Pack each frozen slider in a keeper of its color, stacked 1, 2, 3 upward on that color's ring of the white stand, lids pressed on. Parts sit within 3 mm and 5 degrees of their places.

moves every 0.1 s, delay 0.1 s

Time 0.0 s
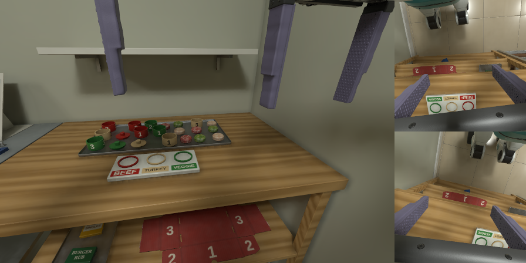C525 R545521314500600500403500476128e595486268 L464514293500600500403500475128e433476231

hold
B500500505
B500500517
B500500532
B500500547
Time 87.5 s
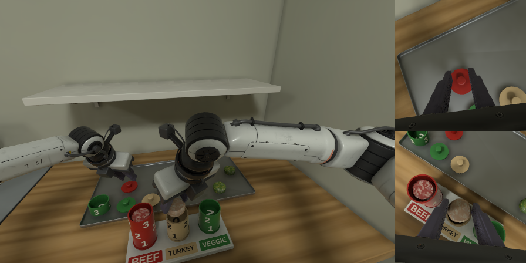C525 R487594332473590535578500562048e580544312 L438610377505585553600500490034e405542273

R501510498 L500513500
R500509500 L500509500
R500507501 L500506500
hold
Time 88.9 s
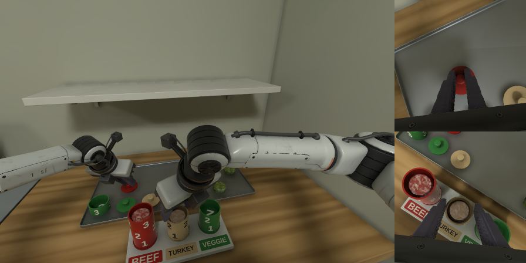C525 R488598331473590535578500562057e581546312 L438615377505585552600500490018e405544273

R515489517500503500500 L510472485500502500500
R522497527500504500503 L516469476500504500500
R526503534500505500500 L521468470500505500500
R528507536500506500500 L524469465500505500500
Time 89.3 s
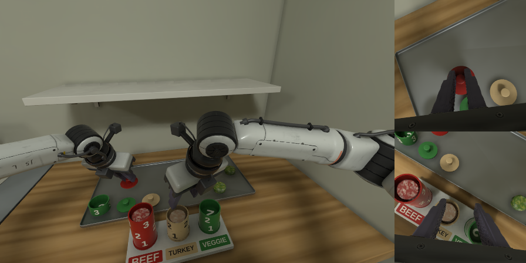C525 R495595340475590536582500558058e587546310 L443603369507585553599500487018e399536268

R529510536500506500500 L525471462499505500500
R529511536500506500500 L526473461499506499500e491479486
R529511536500506500500 L527476460499506499500
R528512536501506500500 L528479459499506500500
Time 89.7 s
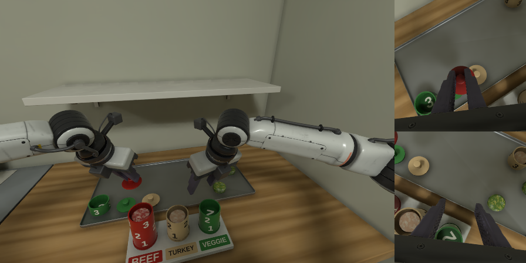C525 R508599356478590537587500550060e594548308 L454590352511584553598500479018e394528262

R527513534501506500500e509503496 L528484459499506500500
R526512532500506500500 L527489461499506500500
R521509526500505500500 L522495467499505500500
R515507519501503500500 L516501475499504500500
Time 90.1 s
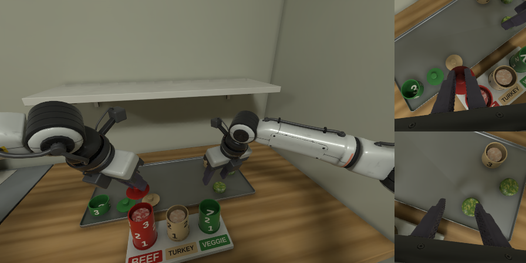C525 R519604371481590539591501542060e597550307 L466584335516584551596500470018e393523259

R508504511 L509502487
hold
L501500500
hold
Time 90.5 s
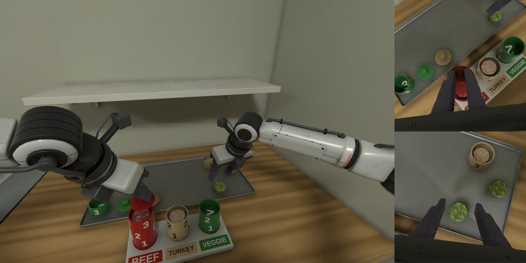C525 R522606375482590540591500541060e597551306 L469584330517585550595500468018e393523258

L500500499
L499502496
L497504492
L497506491
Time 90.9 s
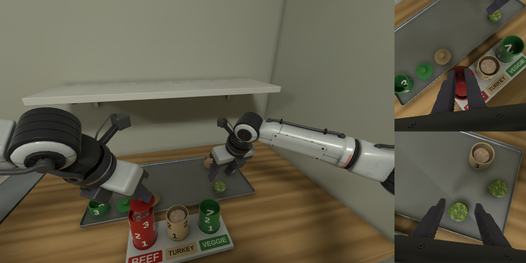C525 R522606375482590540591500541060e597551306 L469585328517585550595500468018e392523258

L498507493
L499507497
L500506499
L500506500
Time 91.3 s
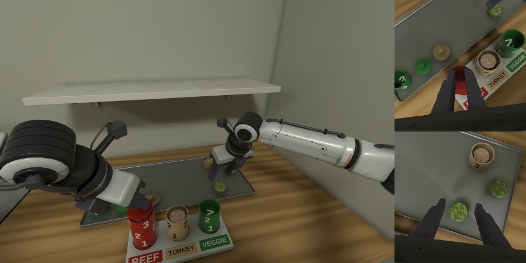C525 R522606375482590540591500541060e597551306 L468588327517585550595500468018e391525257

L500507500
L500509500
L500510500e500501501
L499514499
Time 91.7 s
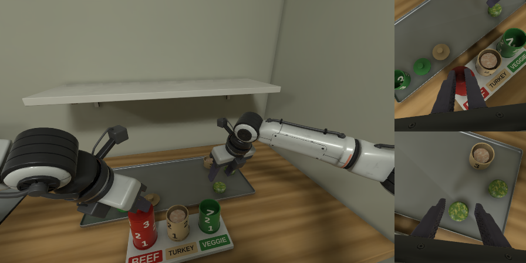C524 R522606375482590540591500541060e597551307 L468590327517584551595500468018e391525258

R500502501 L499518499
R500507501 L499520499
R500512501 L499521499
R500516502 L499522499
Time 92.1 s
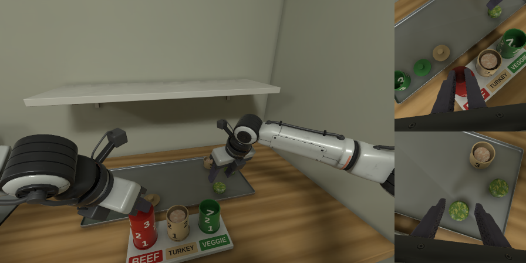C524 R522608375482590541591500541060e597552307 L468590328518583553595500468018e390526258

R499517502 L499521499
R499516502 L499516499
R500513502 L499511499
R500510501 L499507499
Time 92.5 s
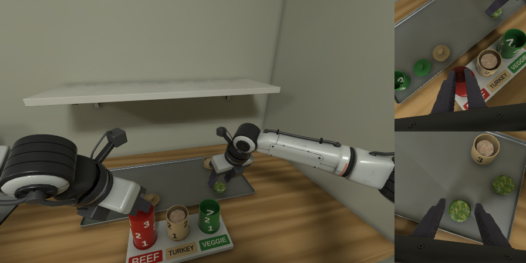C524 R522614375482590540591500541060e597554307 L468590328518583553595500468018e390526258

R500506501 L499504499
R500503501 L500503499
L500503499
hold
